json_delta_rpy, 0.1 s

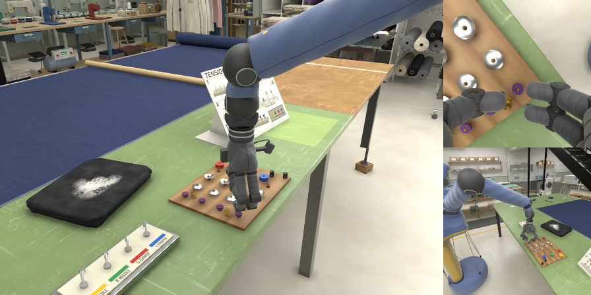R 580 -718 906, -1 0 -100, -58 82 1, 21, tips 0 -24 158, 15 19 159, -15 20 160. Base. Camera 358 16 1422, 31 -85 -43, -94 -35 0

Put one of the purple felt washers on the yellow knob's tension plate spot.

{"arm": {"position": {"x": -0.7, "y": -0.2, "z": -5.0}, "grip": 0.11, "thumb": {"thumb_x": 0.0, "thumb_y": 3.6, "thumb_z": -1.8}, "index": {"index_x": 0.0, "index_y": -3.3, "index_z": -1.6}, "middle": {"middle_x": 0.0, "middle_y": -2.9, "middle_z": -1.6}}}
